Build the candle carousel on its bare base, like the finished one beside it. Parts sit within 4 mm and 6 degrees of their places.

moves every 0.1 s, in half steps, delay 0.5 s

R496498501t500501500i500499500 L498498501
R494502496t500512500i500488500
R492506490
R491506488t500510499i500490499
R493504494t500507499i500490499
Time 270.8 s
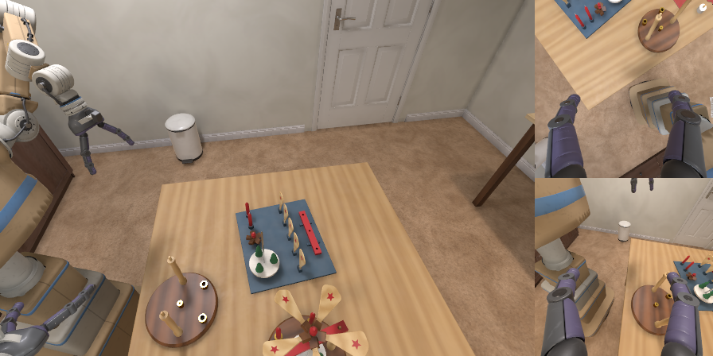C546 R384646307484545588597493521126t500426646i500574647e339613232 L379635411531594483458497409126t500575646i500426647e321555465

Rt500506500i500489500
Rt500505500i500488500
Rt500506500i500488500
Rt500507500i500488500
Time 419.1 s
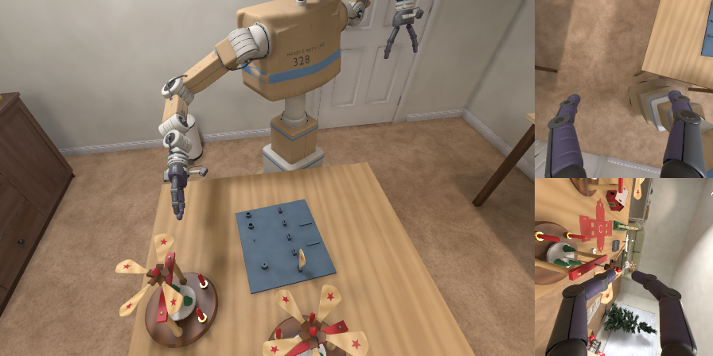C546 R437651367514528405508404473022t500480646i500519646e414628488 L633616536512594467409497460126t500575646i500426647e627537614

R591522493512516465500
R588530501511514468500
R588536507511514468500
R583540515511514468500
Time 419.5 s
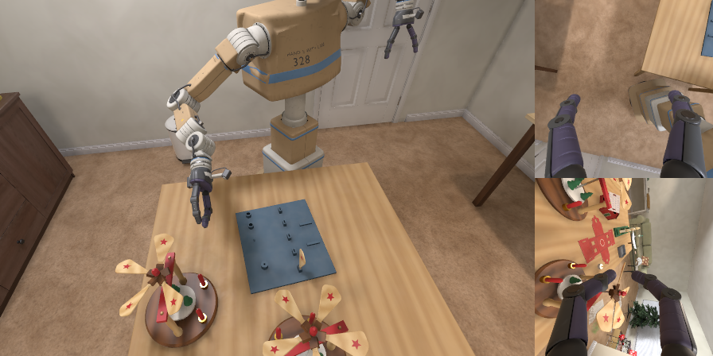C546 R455651359510533406481408466022t500480646i500519646e422633475 L633616536512594467409497460126t500575646i500426647e627537614

R580544523511516468500
R573550530511516468500e558536506
R568552532511514468500e553532510
R566556537512516465500e553532516
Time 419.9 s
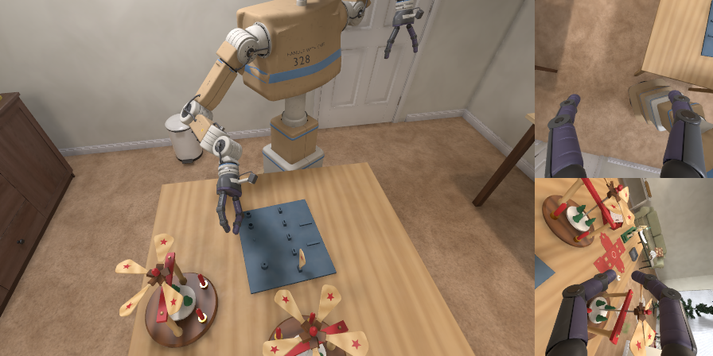C546 R475656356508539408455419462022t500480646i500519646e434641467 L633616536512594467409497460126t500575646i500426647e627537614

R562556538511516468500
R557560538511516468500
R556564539511516468500
R553568538511516468500
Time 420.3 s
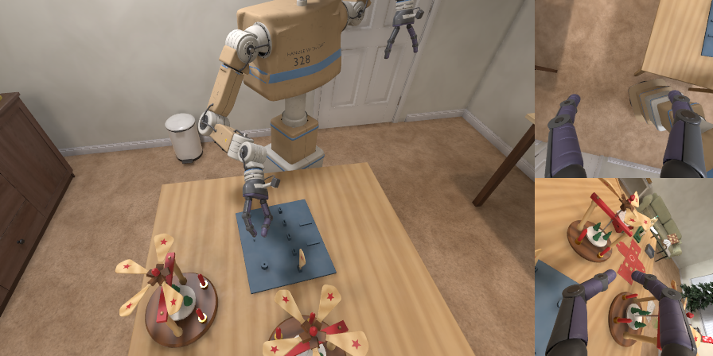C546 R492666360508545411434435462022t500480646i500519646e448650467 L633616536512594467409497460126t500575646i500426647e627537615

R550570535511516468500
R545574523511516468500
R538572509510514470500
R528558494508510477500e539500496
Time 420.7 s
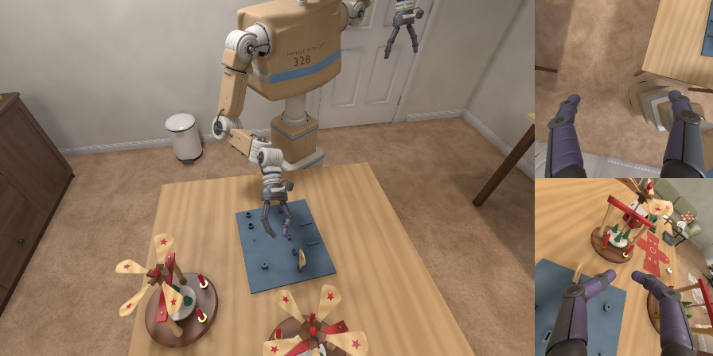C546 R506679367509550414416457466022t500480646i500519646e459656471 L633616536511594467409497460126t500575646i500426647e627537615

R516536485505506485500e524494484
R506516489
hold
R498498501
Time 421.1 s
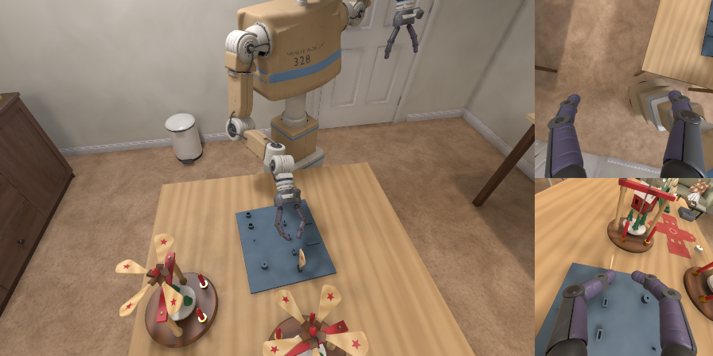C546 R516695374512555417405481474022t500480646i500519646e471661477 L633616536511594467409497460126t500575646i500426647e627537615

hold
R497498499
R500504489
R502512478
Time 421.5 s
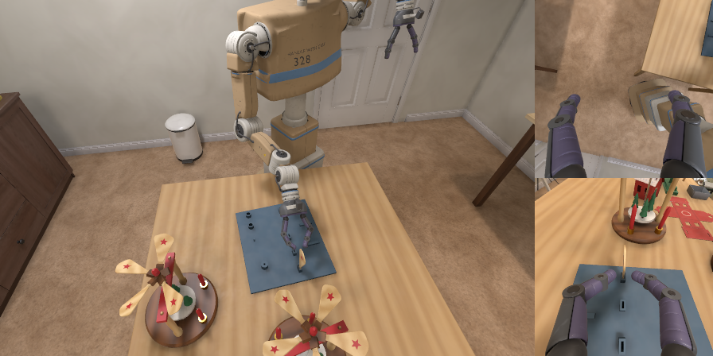C546 R521704372514557419402494479022t500480646i500519646e477661476 L633616536511594467409497460126t500575646i500426647e627537615

R503516473
R501514476
R501512480
R502508484t500505500i500495500
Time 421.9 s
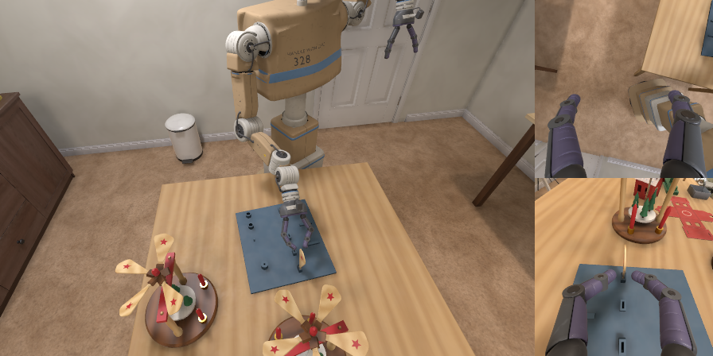C546 R521704372514557419403494479022t500480646i500519646e477660476 L633616536511594467409497460126t500575646i500426647e627537615

R501506487
R501504491t500505500i500495500
Rt500505500i500495500
R498498501t500505500i500495500
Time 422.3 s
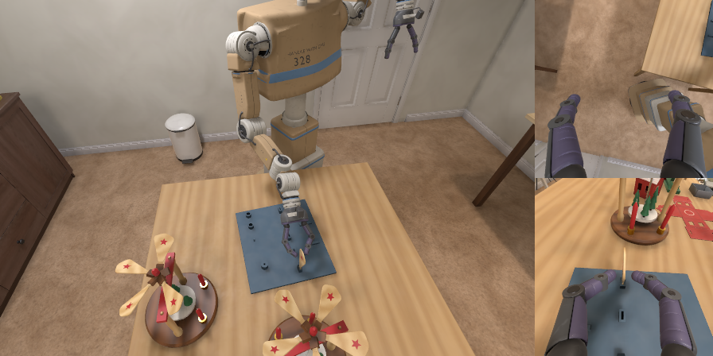C546 R522708366514557419403493479022t500480646i500519646e481658471 L633616536511594467409497460126t500575646i500426647e627537615

Rt500505500i500495500
Rt500505500i500495500
Rt500505500i500495500
Rt500501500i500499500
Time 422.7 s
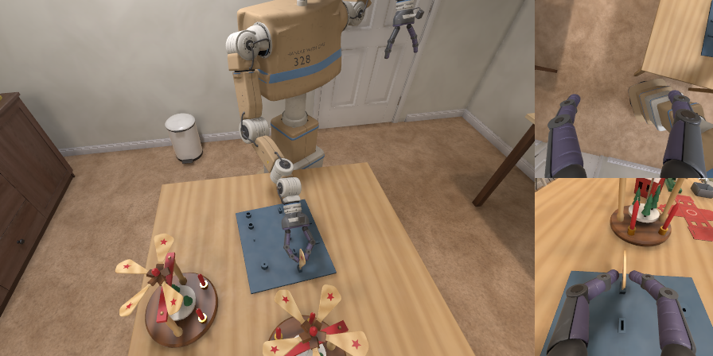C546 R522710363514557419403493479013t500485646i500515646e484657468 L633616536511594467409497460126t500575646i500426647e627537615

Rt500506497i500490495
Rt500512494i500481490
Rt500516491i500477486
Rt500515492i500478488
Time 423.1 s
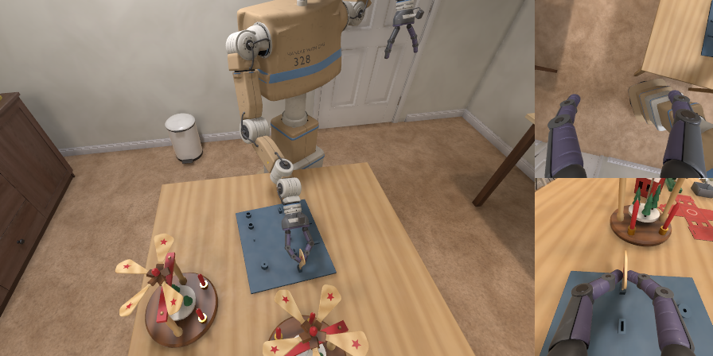C546 R522710363514557419403494479001t500491646i500509647e484656468 L633616536511594467409497460126t500575646i500426647e627537615

Rt500515492i500477488
hold
R498498501
R496498500
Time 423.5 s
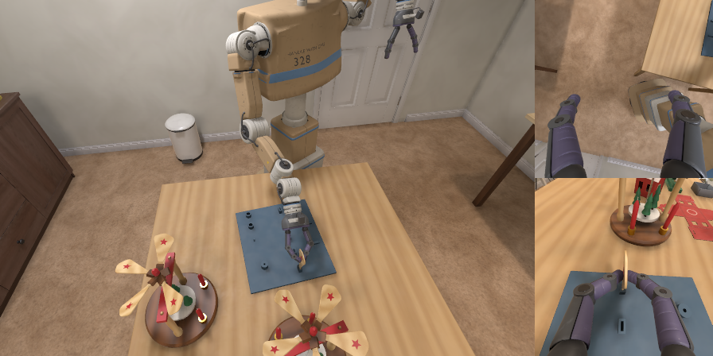C546 R522710363514557419403494479000t500493646i500508646e484656468 L633616536511594467409497460126t500575646i500426647e627537615

hold
hold
hold
R499480503
R498462501
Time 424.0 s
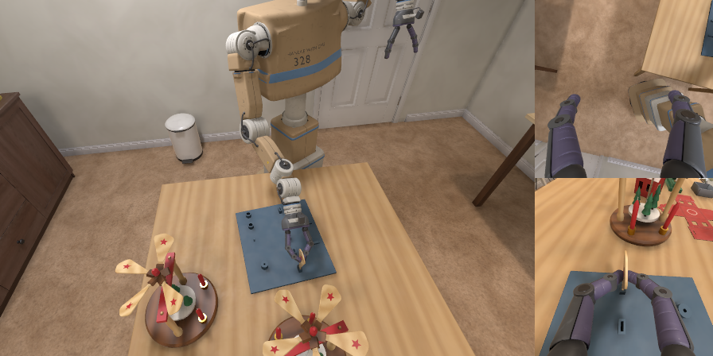C546 R522710363514557419403494479000t500494645i500507646e484656468 L633616536511594467409497460126t500575646i500426647e627537615

R491450499500498504500
R480444497500496511500
R467446491499492520500
R455450489497488527500
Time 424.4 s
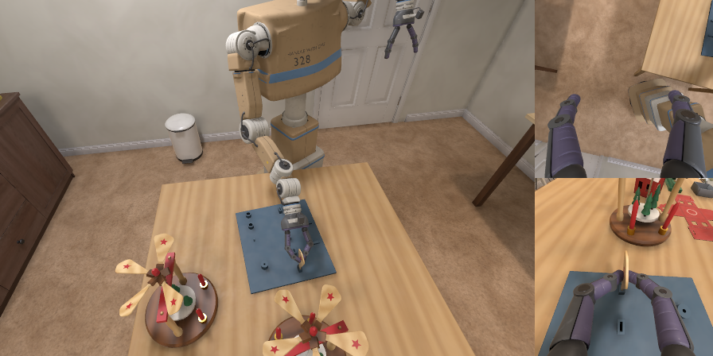C546 R522710363514557419403494479000t500494645i500507646e483656468 L633616536511594467409497460126t500575646i500426647e627537615

R450454487497486531500e451488478
R446458487498486533500
R445462485498486535500
R443462485498484535500
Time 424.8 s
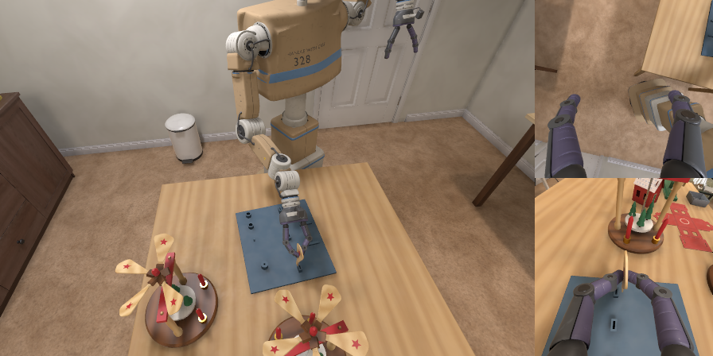C546 R519700362513557419403488477000t500494645i500507646e480657469 L633616536511594467409497460126t500575646i500426647e627537615

R444462487498486533500
R444464487497486531500
R443466485498486533500
R443466485498486533500
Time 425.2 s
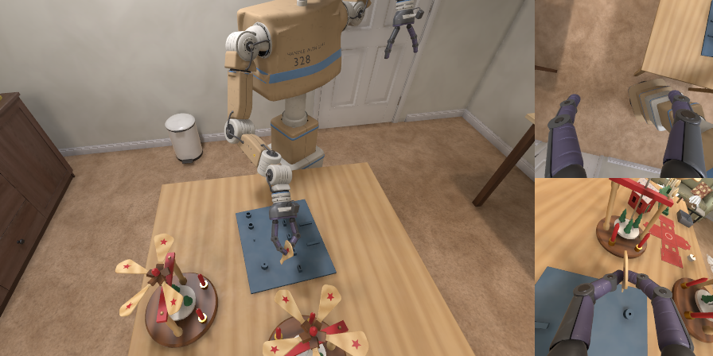C546 R508691359507558419412466468000t500494645i500507646e470655465 L633616536511594467409497460126t500575646i500426647e627537615

R443464485498486533500
R443468485498486533500e459470483
R441468486498486533500e458468484
R444468487500486532500
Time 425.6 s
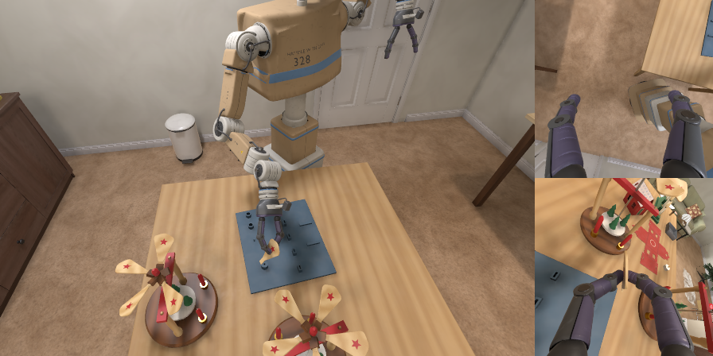C546 R496684356502558419427445459000t500494645i500507646e460651462 L633616536511594467409497460126t500575646i500426647e627537615

R441468486498486533500
R440468484498486533500
R440470484498486533500
R441470486498486533500
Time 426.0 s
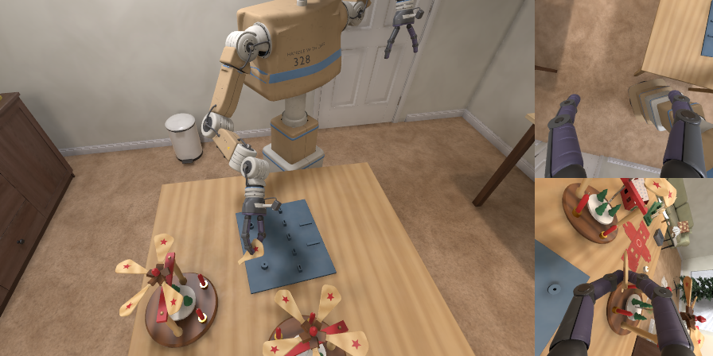C546 R484677352496556418447429454000t500494645i500507646e451646459 L633616536511594467409497460126t500575646i500426647e627537615

R441474486498486533500
R440476484498486533500
R440478482498488529500
R440482484500492522500e476466494
